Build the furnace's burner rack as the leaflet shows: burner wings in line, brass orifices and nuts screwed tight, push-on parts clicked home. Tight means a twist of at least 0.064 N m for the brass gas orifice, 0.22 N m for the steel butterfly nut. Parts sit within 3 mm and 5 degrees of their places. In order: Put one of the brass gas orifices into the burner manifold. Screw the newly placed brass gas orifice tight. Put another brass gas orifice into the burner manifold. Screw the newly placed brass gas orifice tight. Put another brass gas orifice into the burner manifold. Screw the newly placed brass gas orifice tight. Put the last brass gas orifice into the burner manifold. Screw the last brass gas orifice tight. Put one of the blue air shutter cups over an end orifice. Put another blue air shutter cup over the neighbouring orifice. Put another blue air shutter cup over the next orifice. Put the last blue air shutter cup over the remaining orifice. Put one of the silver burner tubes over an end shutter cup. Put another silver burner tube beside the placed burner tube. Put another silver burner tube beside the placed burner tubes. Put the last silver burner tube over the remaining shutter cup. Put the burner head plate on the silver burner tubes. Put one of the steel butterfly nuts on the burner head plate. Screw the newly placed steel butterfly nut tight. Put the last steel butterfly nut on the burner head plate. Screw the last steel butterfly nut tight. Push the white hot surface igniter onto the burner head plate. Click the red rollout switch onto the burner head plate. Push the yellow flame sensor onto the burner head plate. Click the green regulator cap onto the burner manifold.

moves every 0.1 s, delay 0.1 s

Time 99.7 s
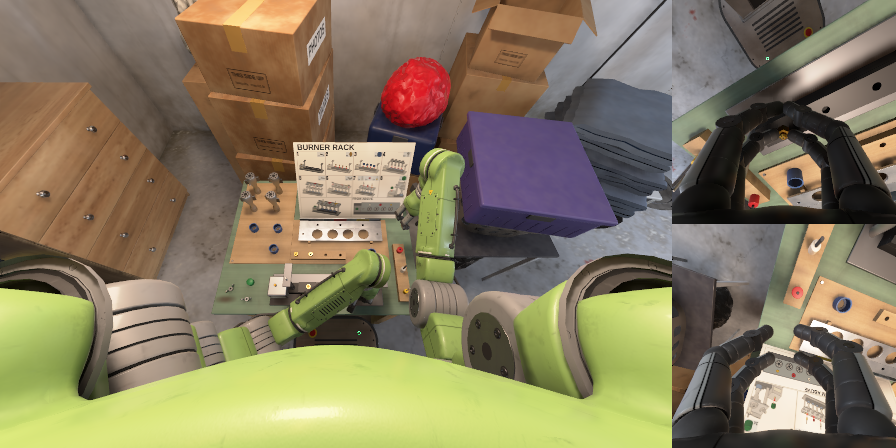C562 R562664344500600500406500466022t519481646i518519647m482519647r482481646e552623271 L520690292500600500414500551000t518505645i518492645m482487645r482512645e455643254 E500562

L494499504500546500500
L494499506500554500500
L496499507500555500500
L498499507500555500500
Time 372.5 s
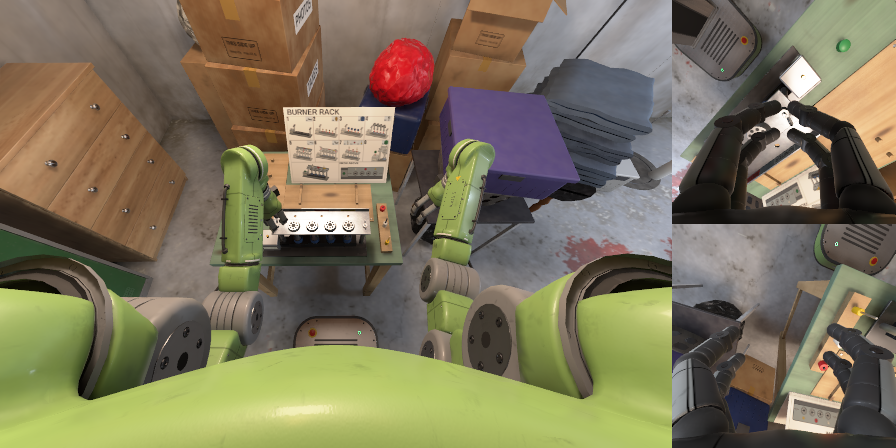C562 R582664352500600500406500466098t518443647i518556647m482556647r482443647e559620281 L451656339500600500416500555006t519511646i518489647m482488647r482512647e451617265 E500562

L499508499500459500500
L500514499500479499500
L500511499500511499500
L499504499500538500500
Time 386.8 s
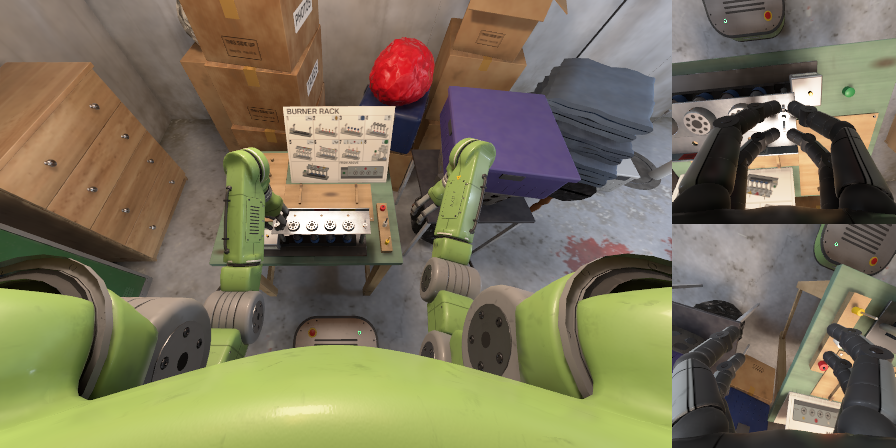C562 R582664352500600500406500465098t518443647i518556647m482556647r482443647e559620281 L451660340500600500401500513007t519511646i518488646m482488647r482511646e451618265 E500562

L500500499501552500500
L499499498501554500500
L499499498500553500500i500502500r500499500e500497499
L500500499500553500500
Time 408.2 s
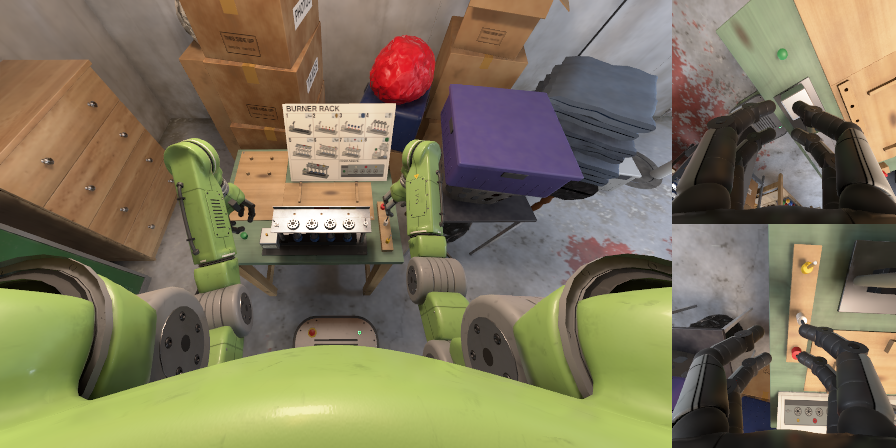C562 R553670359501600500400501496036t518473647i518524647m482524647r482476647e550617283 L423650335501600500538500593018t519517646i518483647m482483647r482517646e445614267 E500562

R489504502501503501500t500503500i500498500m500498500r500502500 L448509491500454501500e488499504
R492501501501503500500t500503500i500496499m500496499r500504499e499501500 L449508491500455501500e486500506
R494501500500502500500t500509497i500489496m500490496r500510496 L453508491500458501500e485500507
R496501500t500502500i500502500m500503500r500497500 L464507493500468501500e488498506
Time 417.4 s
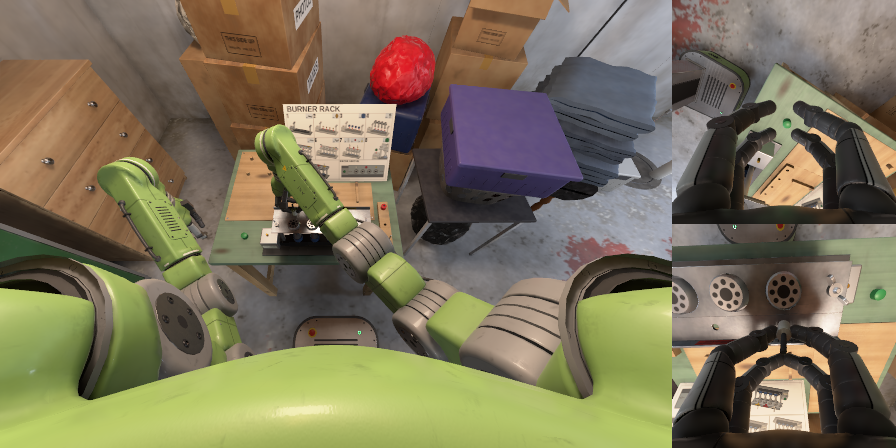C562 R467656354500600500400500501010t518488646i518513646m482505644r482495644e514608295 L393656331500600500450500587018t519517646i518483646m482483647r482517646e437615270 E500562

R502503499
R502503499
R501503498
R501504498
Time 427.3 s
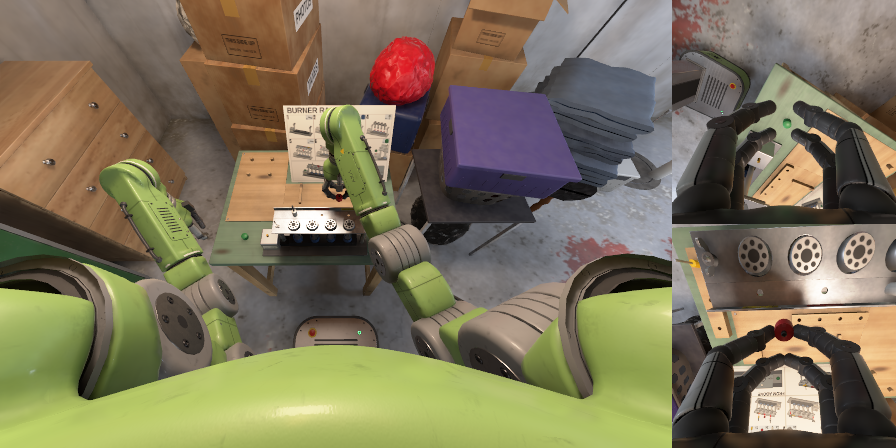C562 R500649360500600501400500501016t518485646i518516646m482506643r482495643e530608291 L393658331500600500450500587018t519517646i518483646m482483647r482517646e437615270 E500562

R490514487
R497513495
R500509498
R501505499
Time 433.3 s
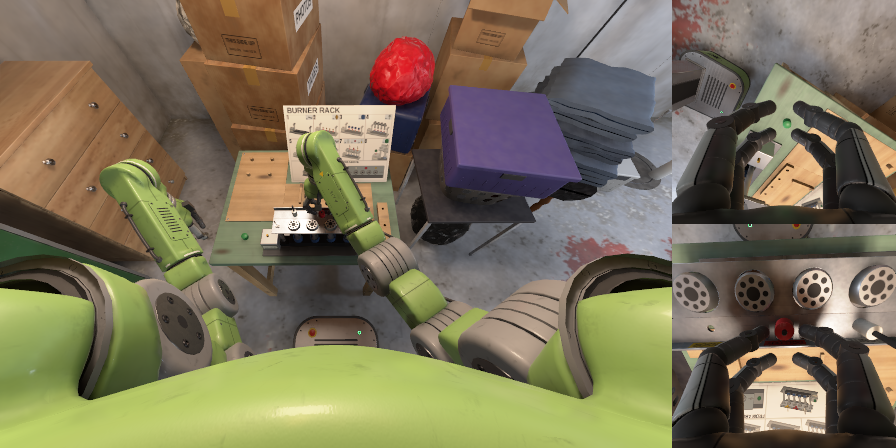C562 R489659355500600500400500501034t518476647i518526647m482521646r482479645e527614289 L393658331500600500450500587018t519517646i518483646m482483647r482517646e437615270 E500562

Rr500497501
hold
hold
R501498499
R501492498
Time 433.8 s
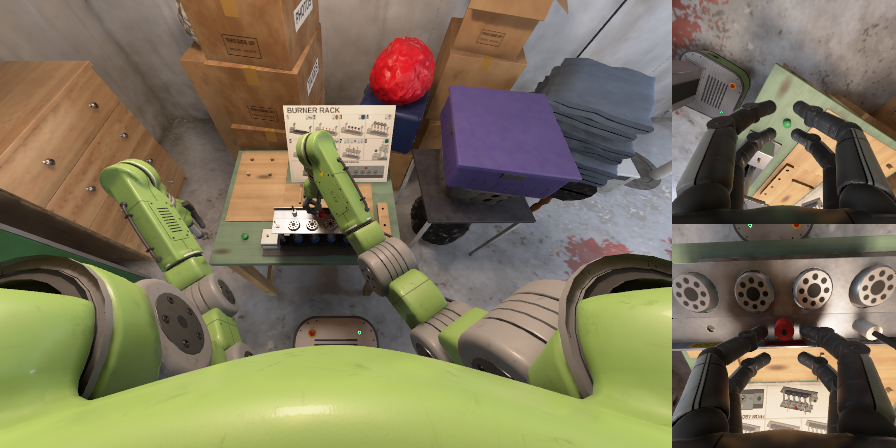C562 R489659355500600500400500501035t518475647i518525647m482524646r482475647e527614289 L393658331500600500450500587018t519517646i518483646m482483647r482517646e437615270 E500562

R503484498
R514477496
R528474493500500499500
R540480490
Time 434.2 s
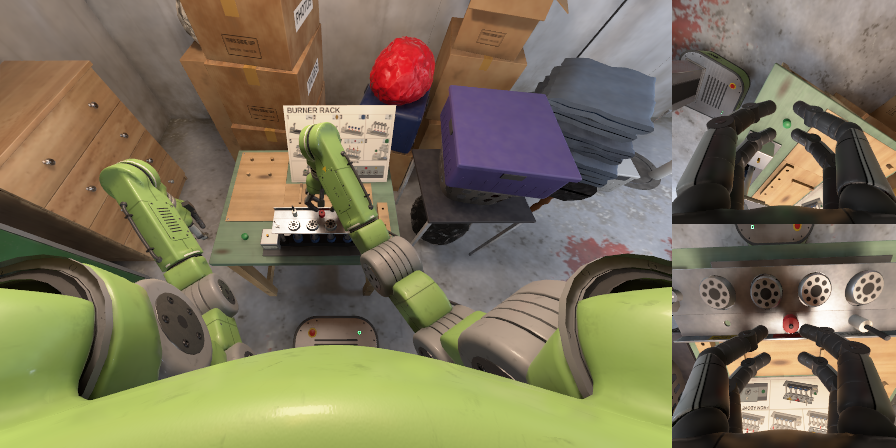C562 R495650353500600501400500501035t518475647i518525647m482524646r482475647e530610287 L393658331500600500450500587018t519517646i518483646m482483647r482517646e437615270 E500562

R546488489
R550494488
R550498488e522494480 Le500501501
R550501488e520496480 Le500502501
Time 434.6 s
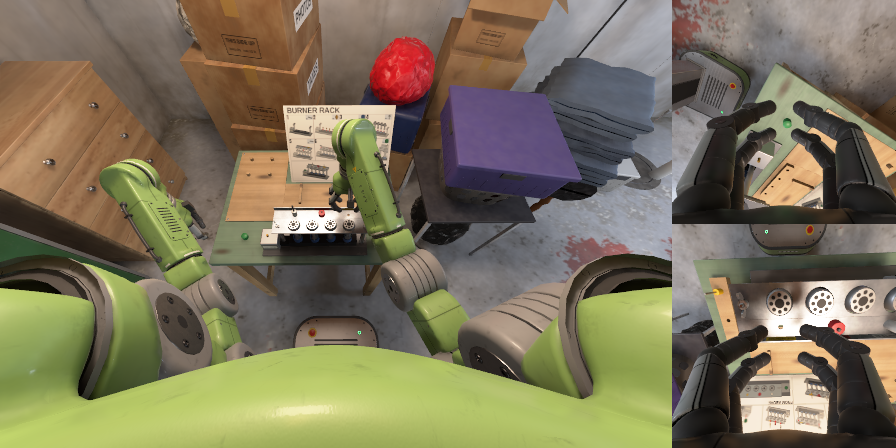C562 R515647348500600501400500501035t518475647i518525647m482524646r482475647e540609279 L393658331500600500450500587018t519517646i518483646m482483647r482517646e436616270 E500562

R550503488e518502483
R549508488e515509484
R547514488e513510484
R543523489
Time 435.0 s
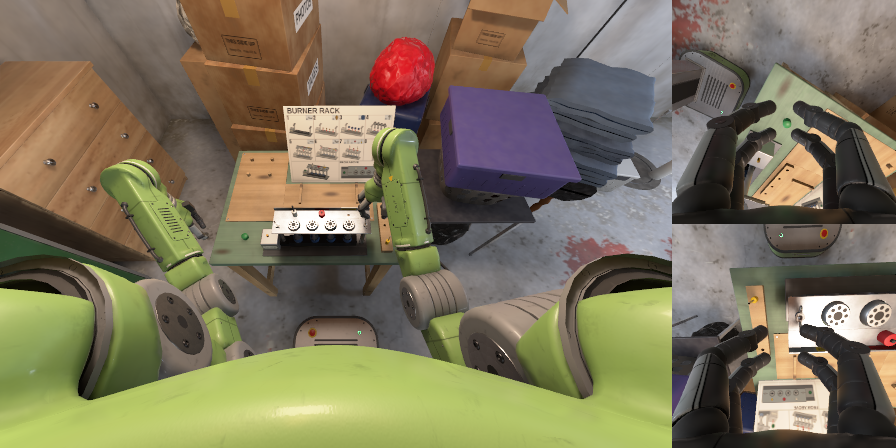C562 R536650344500600500400500501035t518475647i518525647m482524646r482475647e547611271 L393657331500600500450500587018t519517646i518483646m482483647r482517646e436616271 E500562

R537530491
R526536493
R516537495
R508529498
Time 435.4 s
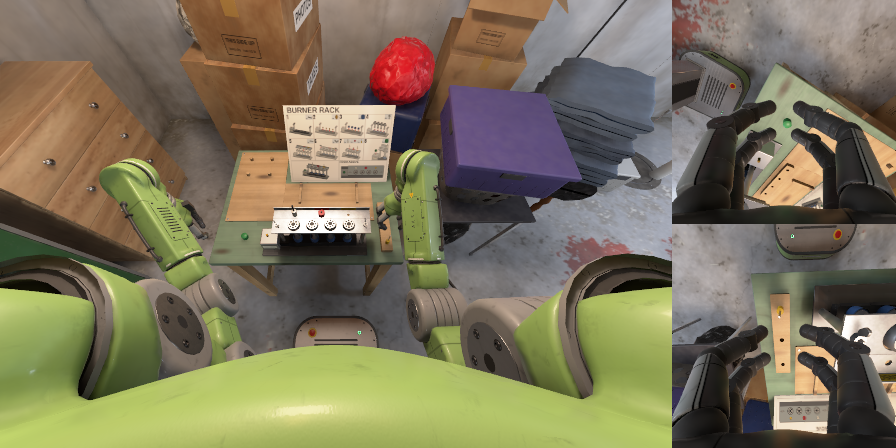C562 R548665341500600500400500501035t518475647i518525647m482524646r482475647e549620266 L393657331500600500450500587018t519517646i518483646m482483647r482517646e436616271 E500562

R503518499
R501511498
R501506498
R501502499
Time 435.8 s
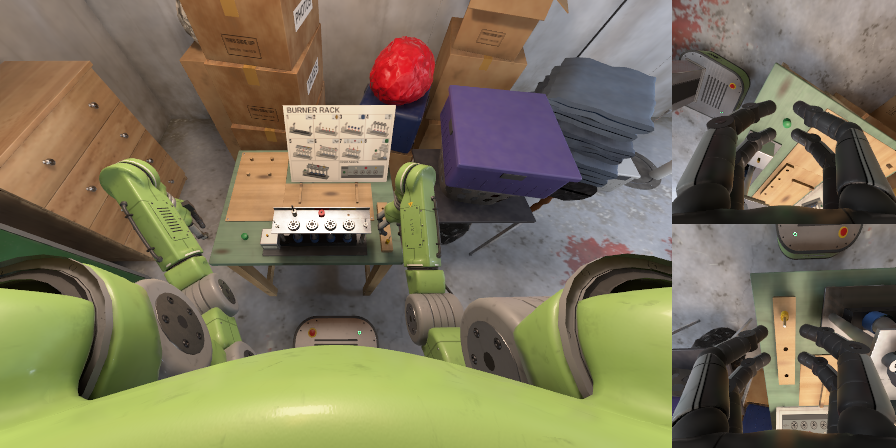C562 R549671341500600500400500501035t518475647i518525647m482524646r482475647e549623265 L393657331500600500450500587018t519517646i518483646m482483647r482517646e436616271 E500562

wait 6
R500500499
hold
hold
hold
hold
hold
R500507500t500502500i500499500r500501500
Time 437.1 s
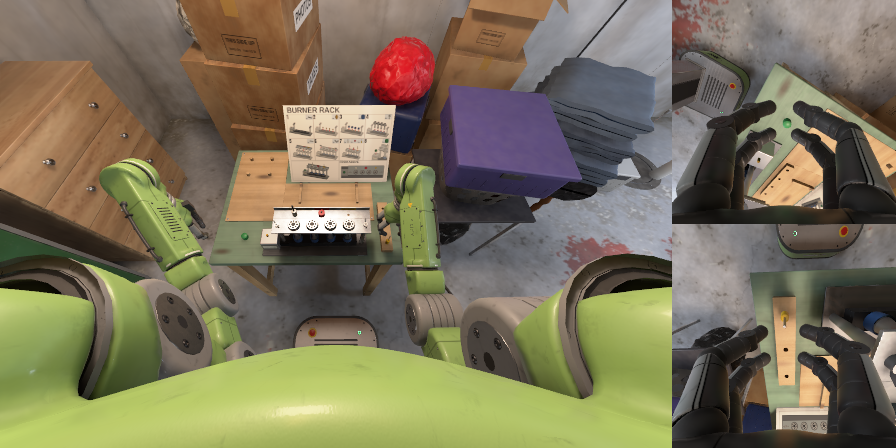C562 R548671341501600500400501501035t518475647i518525647m482524646r482475647e549623265 L393657331500600500450500587018t519517646i518483646m482483647r482517646e436616271 E500562

R499516502500500501500t500507498i500491498m500492498r500508498
R499527502t500503500i500498500m500498500r500502500
R500533500t500504499i500495499m500496499r500505499
R501529499t500509497i500487496m500488496r500513496
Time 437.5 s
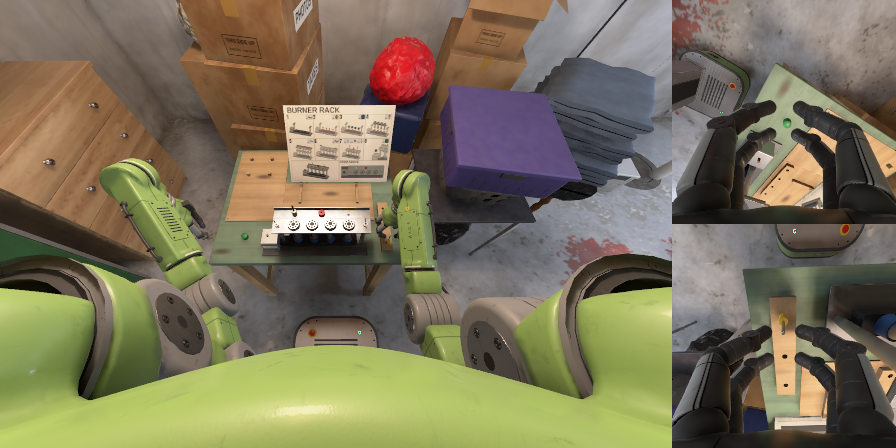C562 R548682342500600499400500501026t518480646i518521646m482521646r482479646e549627265 L393657331500600500450500587018t519517646i518483646m482483647r482517646e436616271 E500562

R501520499t500499501i500500501m500500501r500500501
R500512498
R500506498t500495502
hold
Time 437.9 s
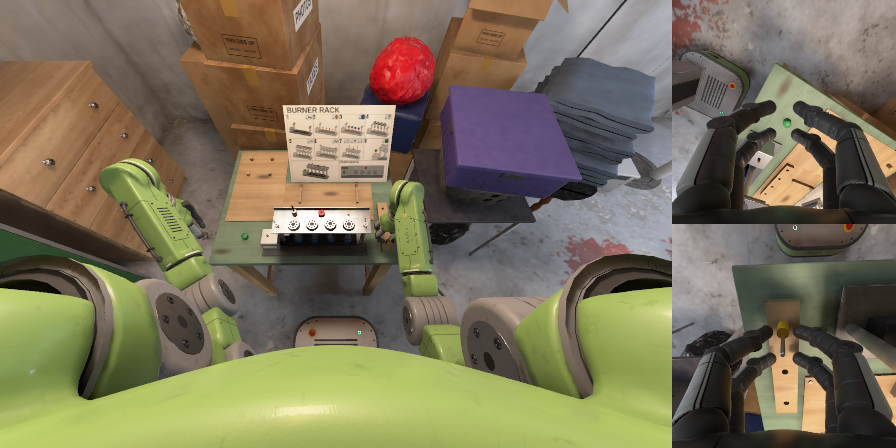C562 R548689342500600500400500501025t518479647i518520647m482520646r482480647e549630265 L393657331500600500450500587018t519517646i518483646m482483647r482517646e436616271 E500562

R501501499
Rm500501500r500499500
hold
Rt500503500i500496500m500497500r500503500
Rt500506500i500494500m500495500r500506500
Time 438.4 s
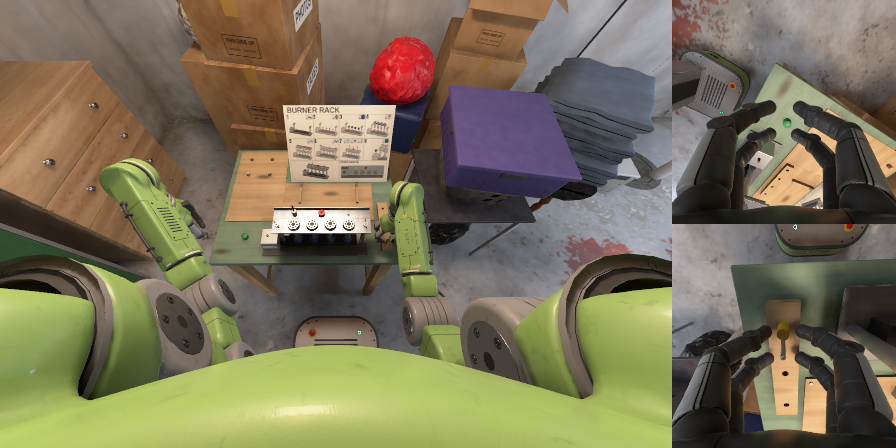C562 R548689342500600500400500501025t518480647i518520647m482521647r482479647e549630264 L393657331500600500450500587018t519517646i518483646m482483647r482517646e436616271 E500562

R500499500m500495500
Rt500506500i500494500m500495500r500506500
Rt500506500i500494500m500495500r500506500
Rt500506500i500494500m500495500r500506500
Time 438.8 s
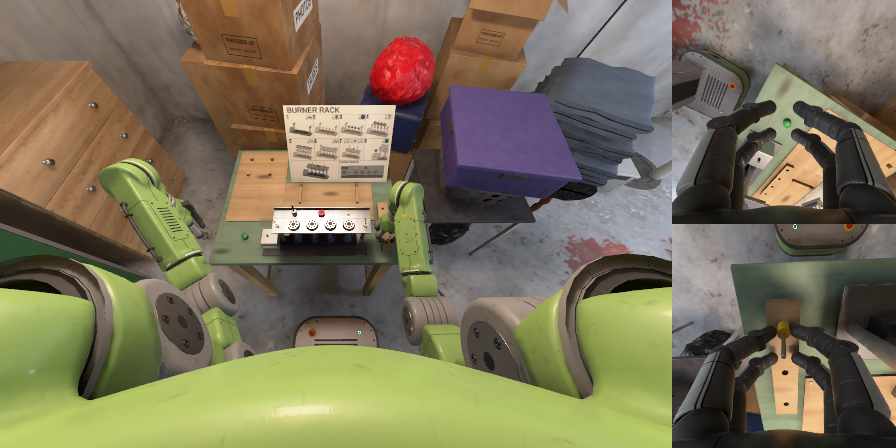C562 R548689342500600500400500501012t518486647i518514647m482515647r482486647e549630265 L393657331500600500450500587018t519517646i518483646m482483647r482517646e436616271 E500562

Rt500500499i500499499m500495500r500506500
Rm500495500r500506500
Rm500495500r500506500
Rm500495500
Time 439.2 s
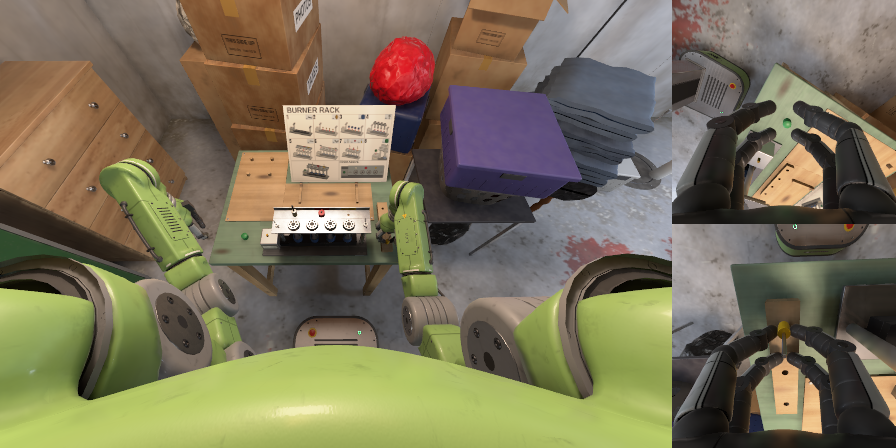C562 R548689342500600500400500501012t518486647i518514647m482509647r482493647e549630265 L393657331500600500450500587018t519517646i518483646m482483647r482517646e436616271 E500562

Rt500507498i500490497m500492497r500508496
Rt500517492i500476488m500478487r500522486
Rt500524487i500465480m500468478r500532477
Rt500524487i500466479r500532477
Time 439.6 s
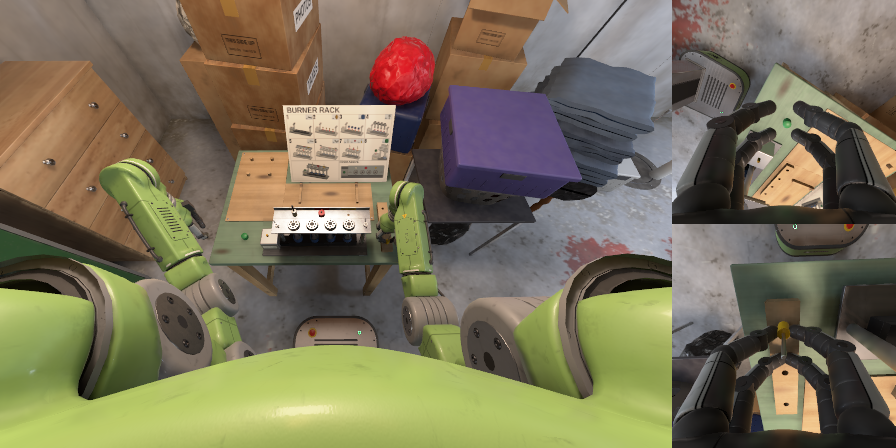C562 R548689342500600500400500501008t518488646i518512646m482506646r482496646e549630265 L393657331500600500450500587018t519517646i518483646m482483647r482517646e436616271 E500562

Ri500465479m500468478
Rt500524487r500532477
Rt500525486i500465478m500467477r500533476
Ri500464478
R501498499i500463477m500466476r500534475
R501491499t501526485i500463476m500466475
R500481499
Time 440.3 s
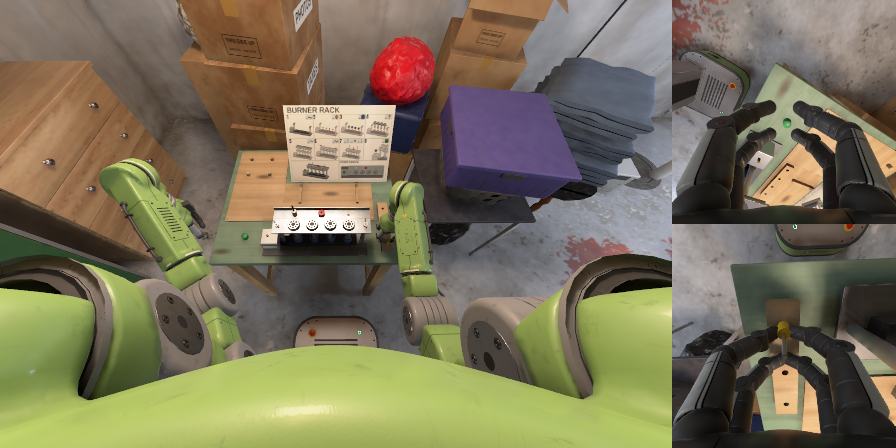C562 R548688342500600500400500501007t518489646i518512646m482506646r482496646e549629265 L393657331500600500450500587018t519517646i518483646m482483647r482517646e436616271 E500562

R499466500
R497454501
R493449502
R488448504
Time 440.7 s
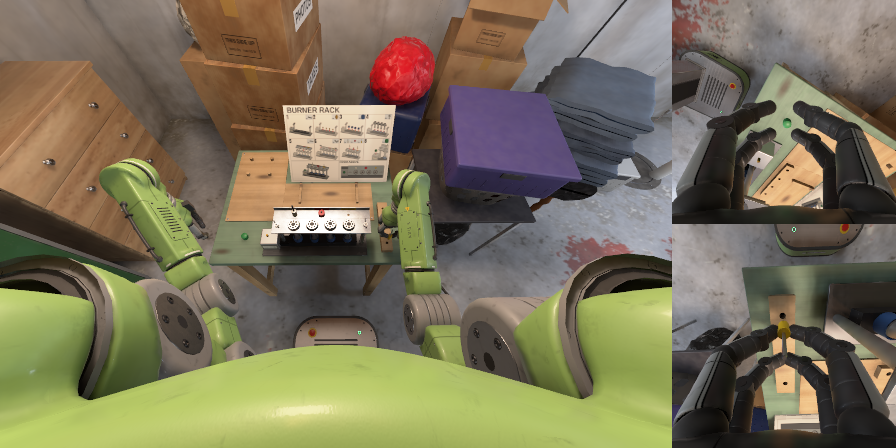C562 R547672342500600501400500501007t519489646i518512646m482506645r482496646e549623267 L393657331500600500450500587018t519517646i518483646m482483647r482517646e436616271 E500562

R481451508
R473455512
R464464515e489472523 Le500501500
R458475517
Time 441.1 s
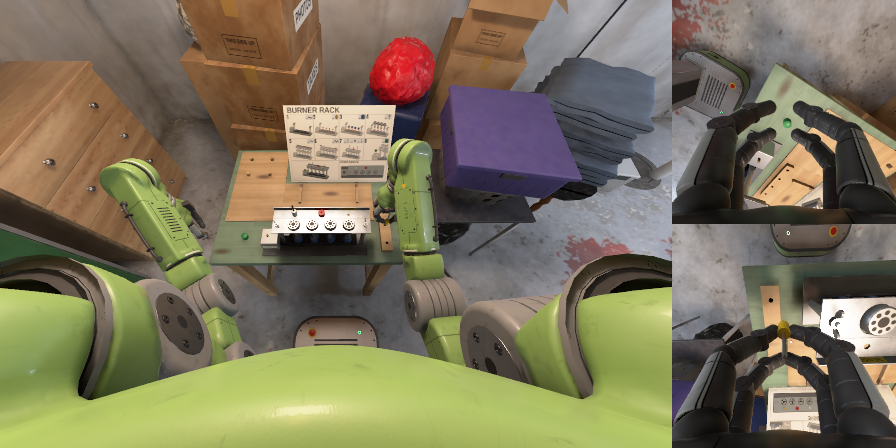C562 R537652347500600500400500501007t519489646i518512646m482506645r482496646e546612275 L393657331500600500450500587018t519517646i518483646m482483647r482517646e436616271 E500562

R457490518500500500500
R460502517 Le500496499
R474510511
R489515504
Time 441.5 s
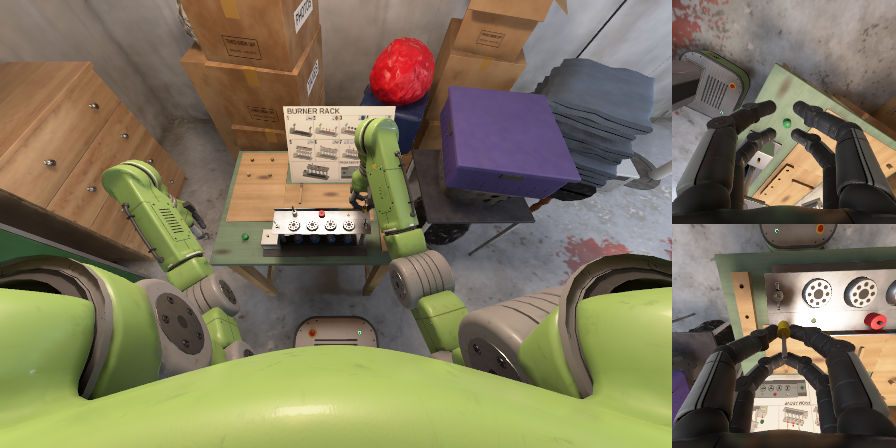C562 R520650354501600499400501501007t519489646i518512646m482506645r482496646e540611284 L393659331500600500450500587018t519517646i518483646m482483647r482517646e437616270 E500562

R497513500
R500508499
hold
hold
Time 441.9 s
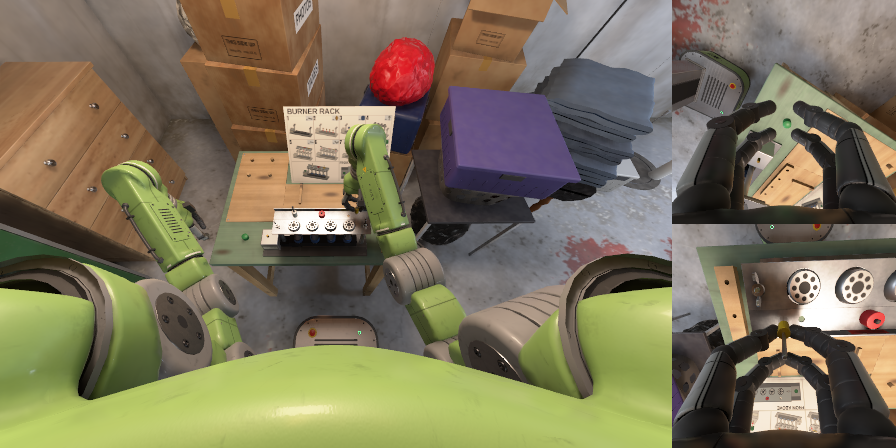C562 R517655355500600500400500501007t519489646i518512646m482506645r482496646e539614284 L393658331500600500450500587018t519517646i518483646m482483647r482517646e437616270 E500562

hold
R501500499
hold
Rt499526486i501463476
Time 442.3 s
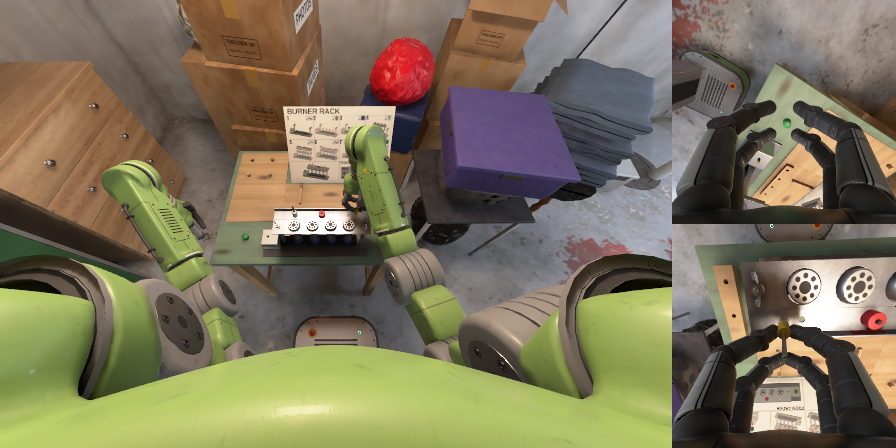C562 R518656355500600500400500501007t519489646i518512646m482506645r482496646e539614284 L393659331500600500450500587018t519517646i518483646m482483647r482517646e437616270 E500562

Ri501463476
Ri501463476
Ri501463476
Ri501463476
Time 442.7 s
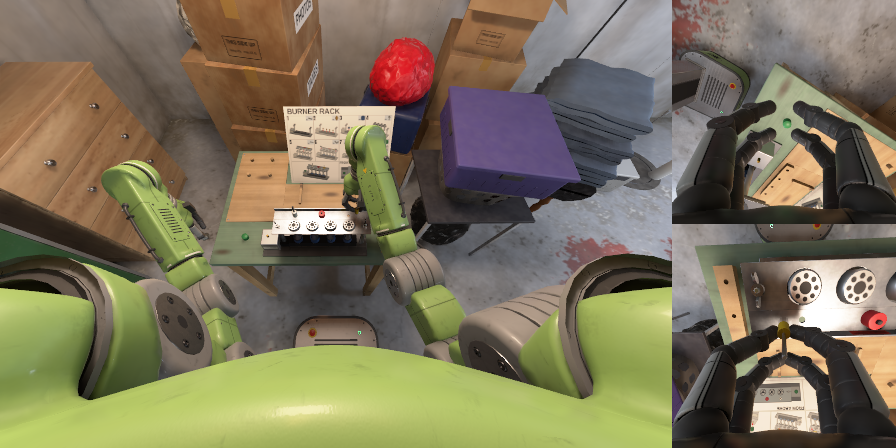C562 R518656355500600500400500501007t518489646i518512646m482506645r482496646e539615284 L393659331500600500450500587018t519517646i518483646m482483647r482517646e437616270 E500562

Ri501463476
Ri501463476
Ri501463476
Ri501463476
Ri501463476
Ri501463476
Ri501463476
Ri501463476
R499500499i501463476
R496500499i501463476
R495500498i501463476
R495501498i501463476
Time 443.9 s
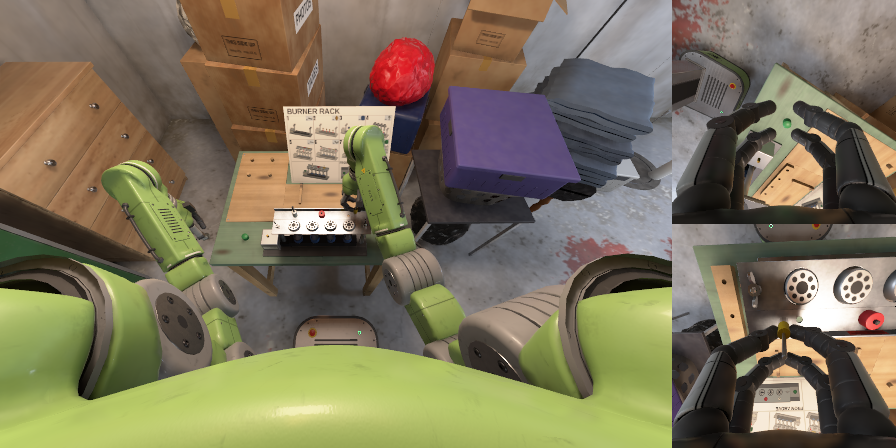C562 R516656355500600500400500501007t518489646i518512646m482506645r482496646e539615284 L393659331500600500450500587018t519517646i518483646m482483647r482517646e437616270 E500562

R495501498i501463476
R496500498i501463476
R496500499i501463476
R496501499i501463476
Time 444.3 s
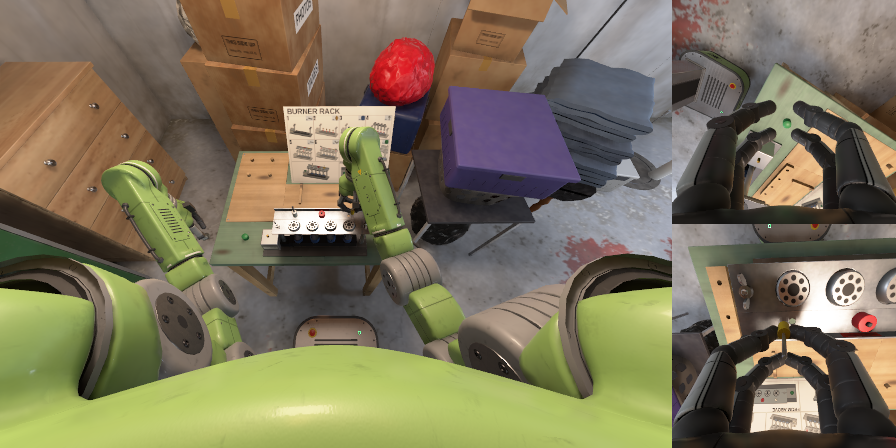C562 R514656355500600500400500501007t518489646i518512646m482506645r482496646e538615284 L393659331500600500450500587018t519517646i518483646m482483647r482517646e437616270 E500562

R495501498i501463476
R495501498i501463476
R497501499i501463476
Ri501463476
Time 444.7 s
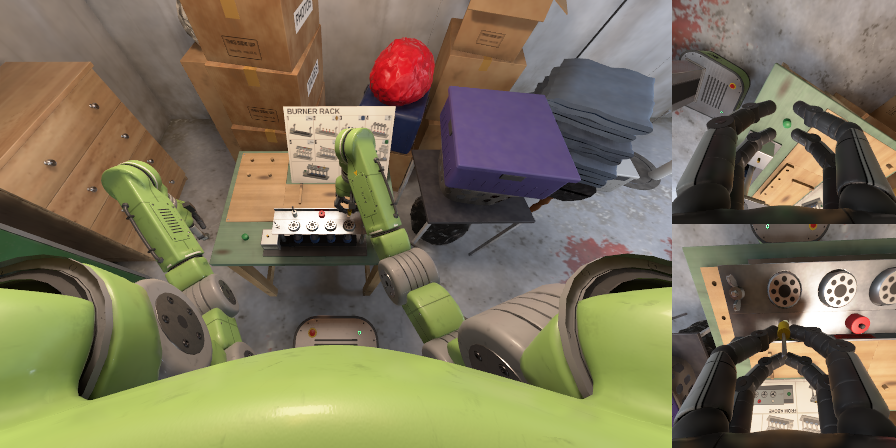C562 R511657354500600500400500501007t518489646i518512646m482506645r482496646e537616285 L393659331500600500450500587018t519517646i518483646m482483647r482517646e437616270 E500562

R501501499i501463476
R501502499i501463476
R501503499
R501503499
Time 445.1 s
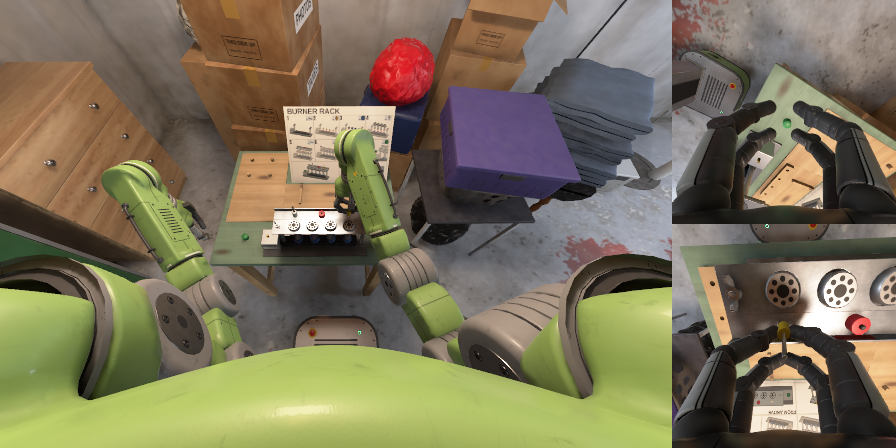C562 R511658354500600500400500501007t518489646i518512646m482506645r482496646e537616285 L393659331500600500450500587018t519517646i518483646m482483647r482517646e437616270 E500562

R501503499
R501502499
R501502499
R501503498
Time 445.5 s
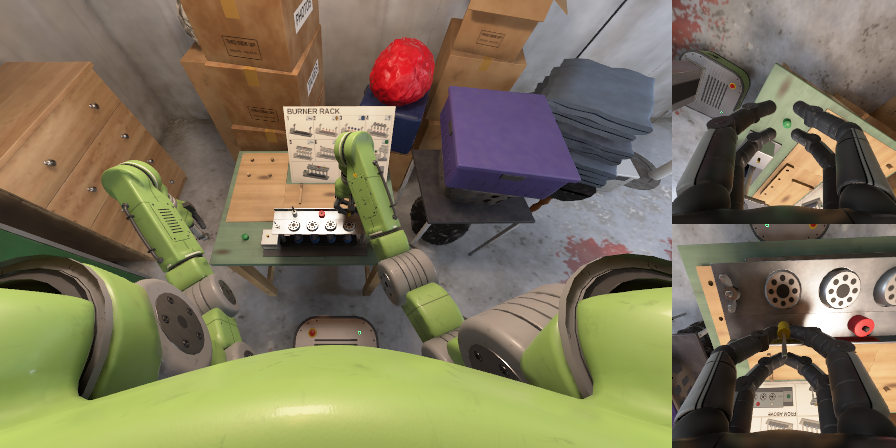C562 R511660354500600500400500501007t518489646i518512646m482506645r482496646e537617284 L393659331500600500450500587018t519517646i518483646m482483647r482517646e437616270 E500562

R501503499
R501503499
R501503499
R501504498
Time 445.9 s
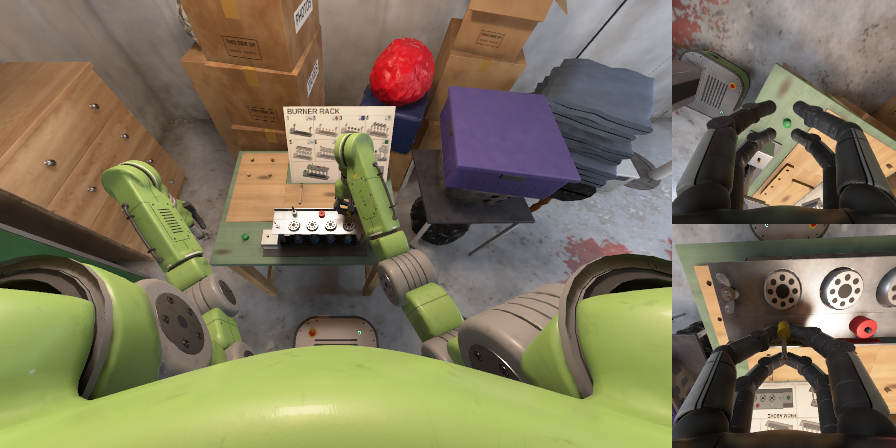C562 R511660355500600500400500501007t518489646i518512646m482506645r482496646e537618285 L393659331500600500450500587018t519517646i518483646m482483647r482517646e437616270 E500562

R501505498
R501507499
R501508498
R501509498
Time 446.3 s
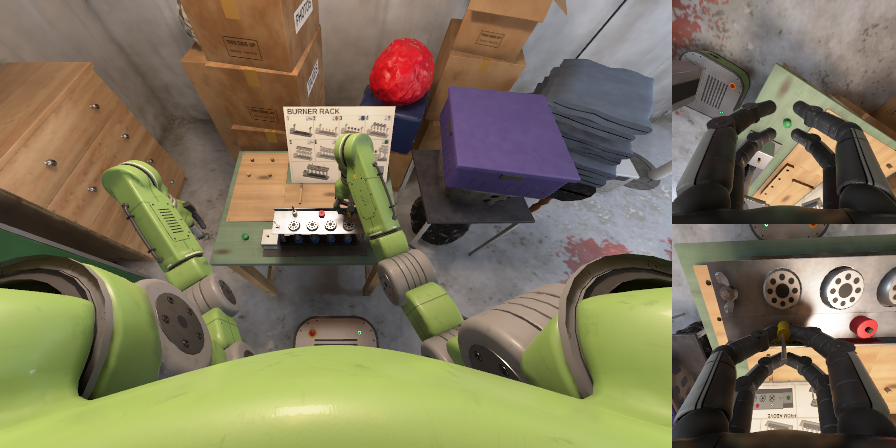C562 R511661355500600500400500501007t518489646i518511646m482506645r482496646e537618285 L393659331500600500450500587018t519517646i518483646m482483647r482517646e437616271 E500562

R501500499
hold
hold
hold
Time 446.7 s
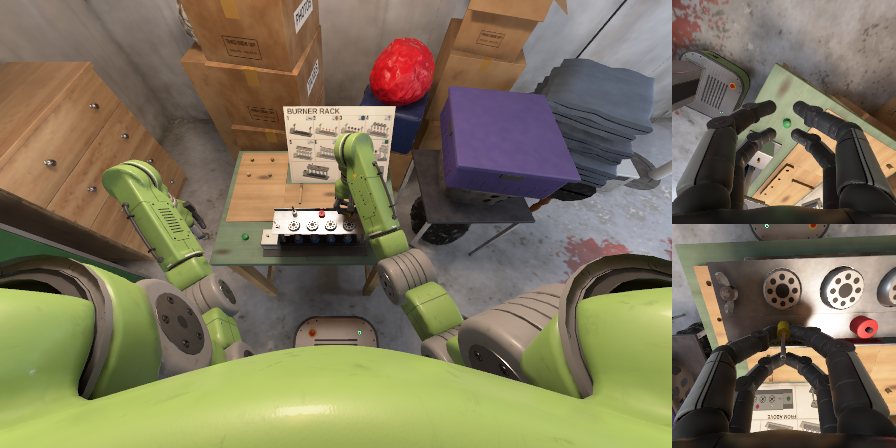C562 R511661355500600500400500501007t518489646i518511646m482506645r482496646e537617285 L393659331500600500450500587018t519517646i518483646m482483647r482517646e437616270 E500562

hold
hold
R501498498
R501497498
hold
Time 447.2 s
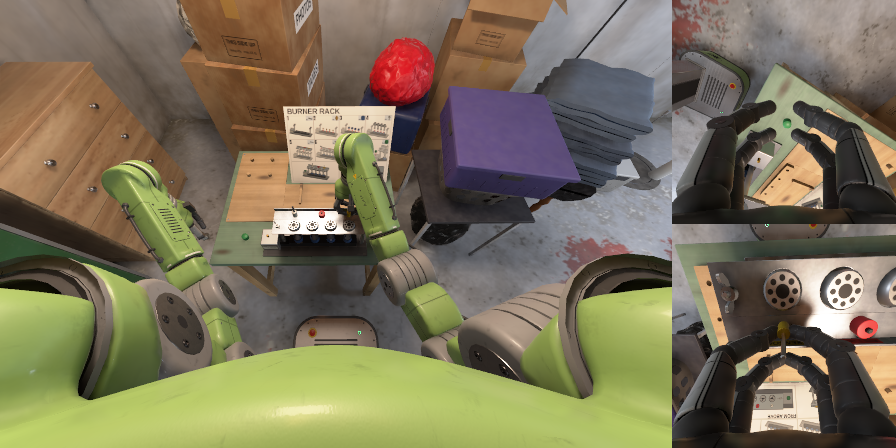C562 R511660354500600500400500501007t518489646i518512646m482506645r482496646e537618284 L393659331500600500450500587018t519517646i518483646m482483647r482517646e437616270 E500562

hold
Rt501520489i500470483m500473483r500528482 L503502500500493500500t500503500i500496500m500496499r500503500
Rt500507497i500489496m500490495r500510495 L504506502500484500500t500509500i500491500m500491499r500509500
Rt500499500i500501500m500501500r500499500 L507512505500472500500m500491500
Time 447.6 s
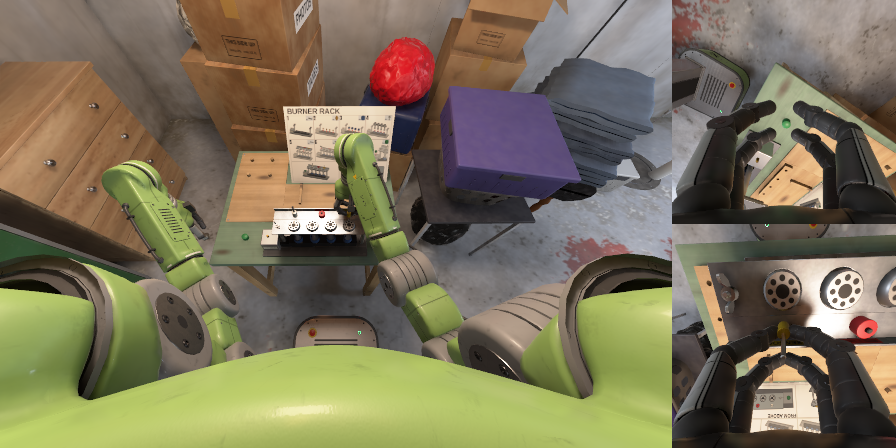C562 R511660354500600500400500501008t518488646i518512646m482506646r482496646e537618284 L394660331500600500443500582022t519519646i518481646m482482646r482518646e437618270 E500562

R501496498t500499500 L509516508500462500500
R501489499t500499500i500501500m500501500r500499500 L510518510500456500500
R502480499t500498499i500501499m500501499r500498499 L511519510500454500500i500499500
R503467500t500495500i500505500m500506500r500493500 L511520510501453500500
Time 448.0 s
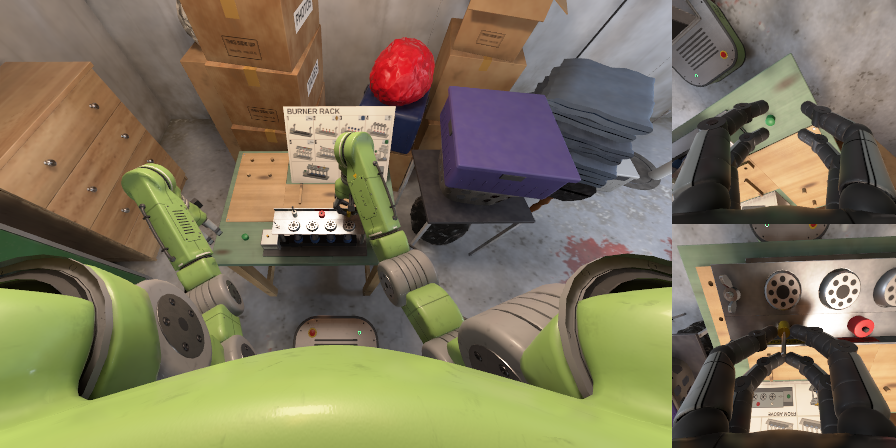C562 R511657354500600500400500501012t518486646i518514647m482508646r482494646e537615285 L397667335500600500407500537036t519526646i518475646m482474646r482526646e437626273 E500562

R505455500t500492500i500507500m500511500r500487500 L511520510501453500500
R511450502500498500500t500495501m500511501r500488501 L511520510500453500500
R519453503499497500500 L511520510500453500500
R532468507499496499500r500496500 L511519510500453500500
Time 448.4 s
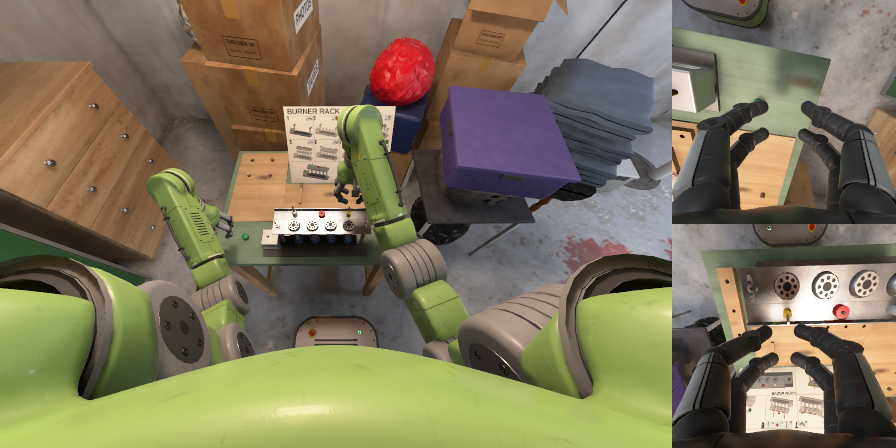C562 R515638355500600501400500499026t518479647i518520647m482518646r482482646e538600286 L402677340500600500405500467036t519526646i518474646m482474647r482526646e438633275 E500562

R544487510500494499500m500502500r500498500 L511519510501453500500
R549506510500493500500e516498503 L510518510501456500500e502507501
R549519508500493500500 L510516508500461500500
R548525503500493500500 L507512506500471500500
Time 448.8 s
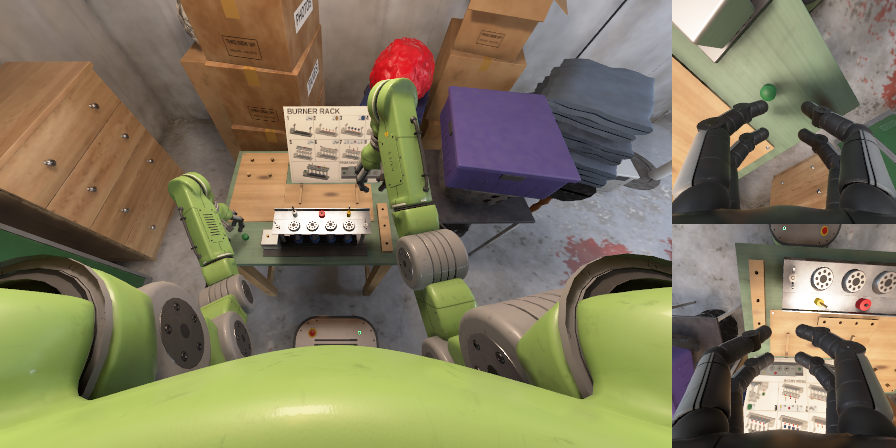C562 R533635359500600500401500490026t518479647i518521647m482521646r482480646e545598287 L406685345500600500447500415036t519526646i518474646m482474647r482526646e439636276 E500562

R547525498500493500500 L504507503501480500500
R547525495501493499500 L503503501501488500500
R547525492501494499500 L502502500501493500500
R546525489500494499500
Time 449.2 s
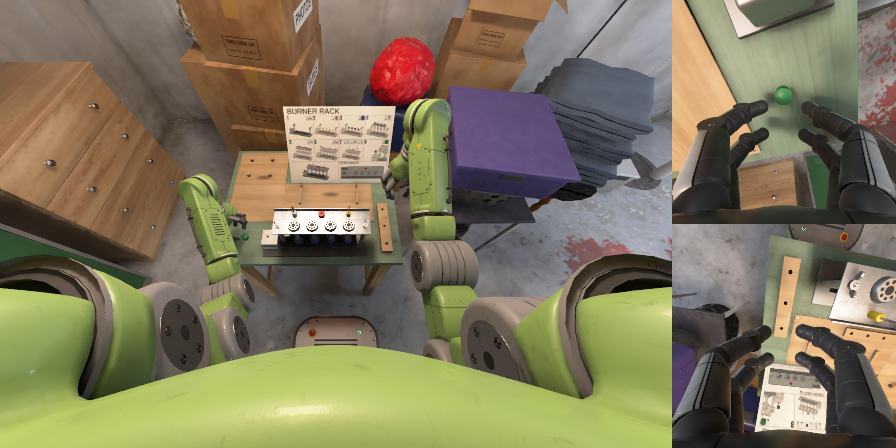C562 R554647359500600500402500479026t518479647i518521647m482521646r482479646e552605284 L408689347500600500472500404036t519526646i518474646m482474647r482526646e439637277 E500562

R546525488500493499500
R544524487500494500500
R540522486500494500500
R530516489501495499500
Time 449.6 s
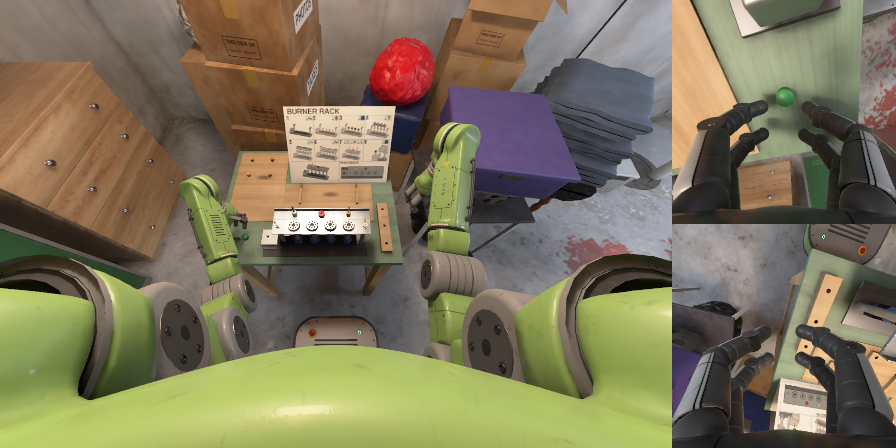C562 R574658354499600500405499470026t518479647i518521647m482521646r482479646e557611280 L408689347500600501474501404036t519526646i518474646m482474647r482526646e439637277 E500562

R520511492e504503495
R512507494500499499500e503500498
R507503496e502500500
Re501501500
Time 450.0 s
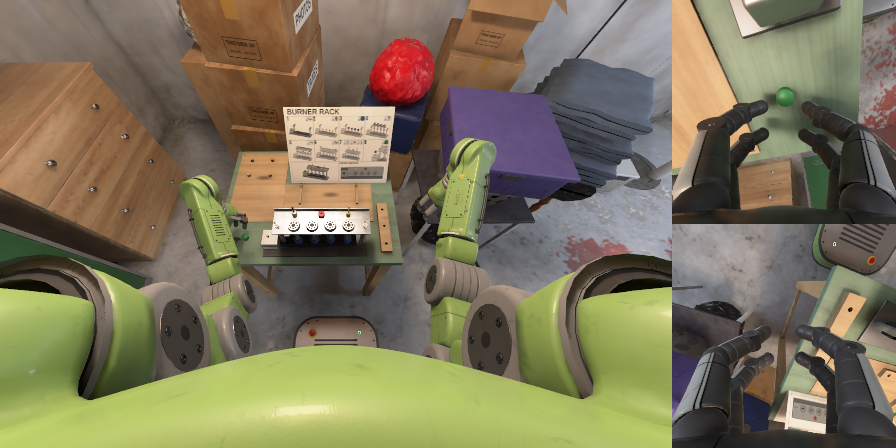C562 R582663351500600500406500466026t518479647i518521647m482521646r482479646e558612278 L407689347500600501473501404036t519526646i518474646m482474647r482526646e439637277 E500562

hold
hold
L501505499499500500500
L502511498
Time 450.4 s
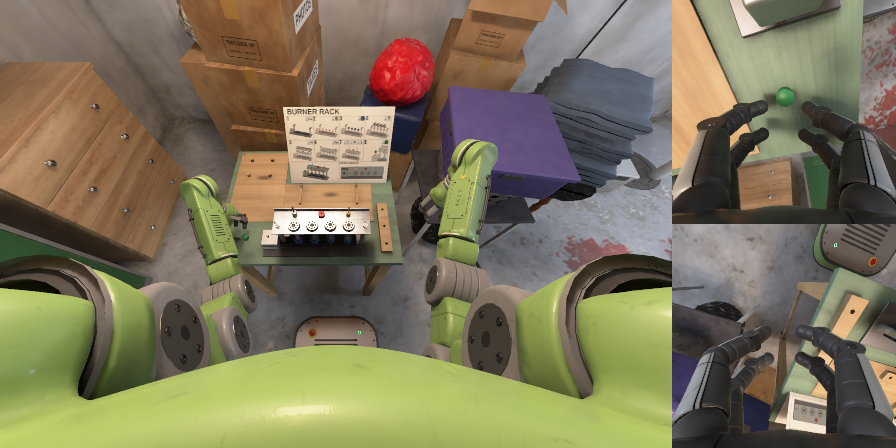C562 R582663351500600500406500466026t518479647i518521647m482521646r482479646e558612278 L408690347500600500473500404036t519526646i518474646m482474647r482526646e439637277 E500562

L501513498
L501512499
L500509499
L500505499
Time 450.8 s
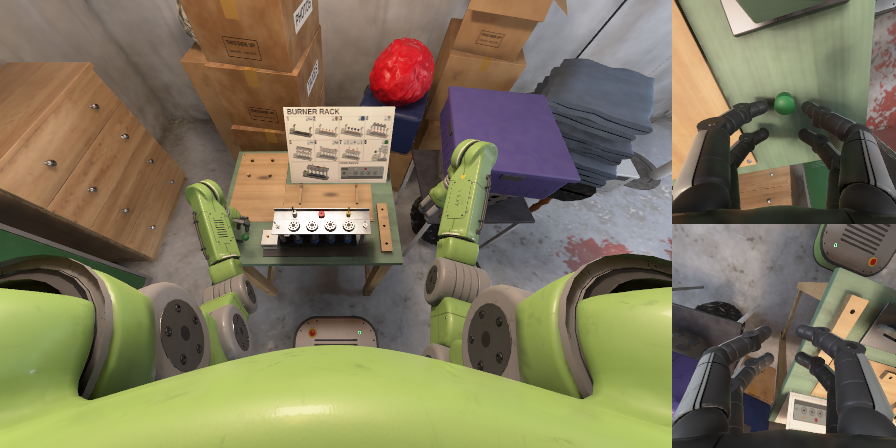C562 R582663351500600500406500466026t518479647i518521647m482521646r482479646e558612278 L408695347500600499473500404036t519526646i518474646m482474647r482526646e439638276 E500562

hold
hold
hold
Lt500495500i500505500m500505500r500495500
L500500499t500490500i500511500m500511500r500489500
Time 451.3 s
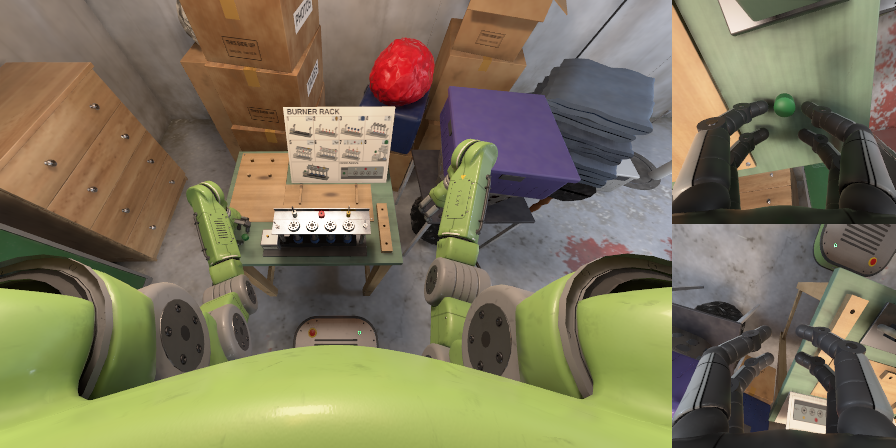C562 R582663351500600500406500466026t518479647i518521647m482521646r482479646e558612278 L408696347500600500473500404034t519525646i518475646m482475647r482525646e439638276 E500562

Lt500489500i500512500m500512500r500489500
Lt500492500i500508500m500508500r500492500
Lt500494497i500510496m500509496r500491496
Lt500484492i500525487m500521488r500479489
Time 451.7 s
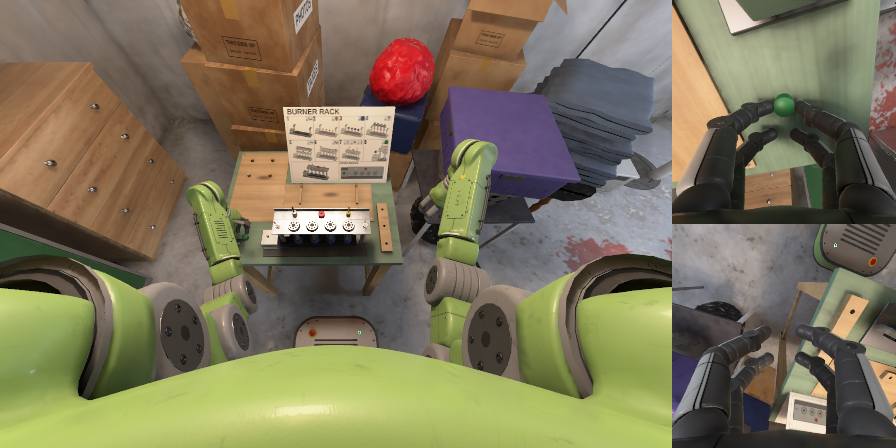C562 R582663351500600500406500466026t518479647i518521647m482521646r482479646e558612278 L408696347500600500473500404020t519517647i518482647m482487646r482513646e439638276 E500562

Lt500475486i500537477m500531480r500469480
Lm500524485r500476485
L501495499t500472486i500537479m500524486r500476486
L502488498
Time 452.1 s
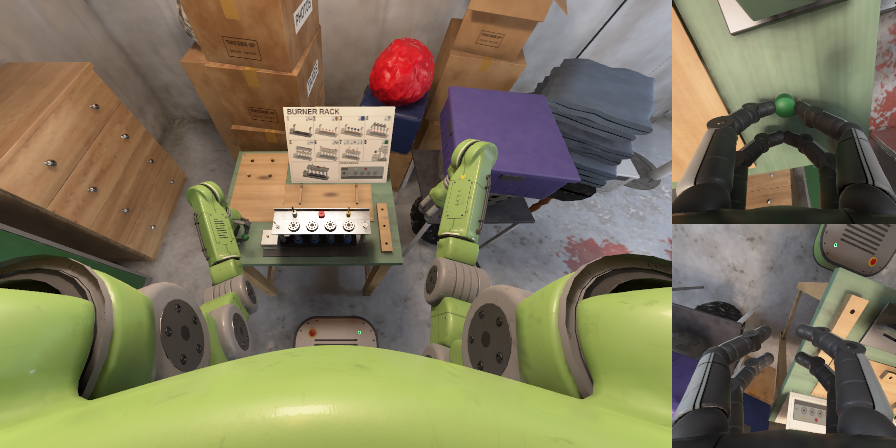C562 R582663351500600500406500466026t518479647i518521647m482521646r482479646e559612278 L408695347500600500473500404017t519517646i518484646m482495641r482505641e439638276 E500562

L508480494500498500500
L517472489500496500500
L525469484500495500500
R501500499 L531469480500493500500
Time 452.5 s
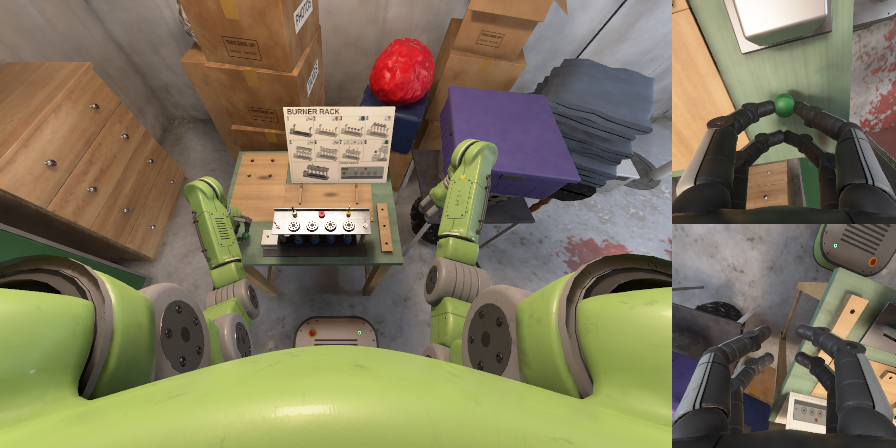C562 R582663351500600500406500466026t518479647i518521647m482521646r482479646e559612278 L415684342500600500478500402017t519516646i518483646m482495641r482505642e442638272 E500562

L532473479500493500500
L531478480499493499500
L526486483499494499500
L518496488499496499500
